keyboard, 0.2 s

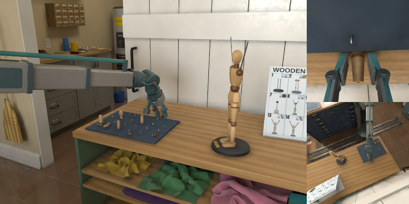R 32 452 1242, 23 87 44, -88 0 47, 32. Base. Camera 474, 0 30 95, 100 2 0

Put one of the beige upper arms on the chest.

> x31
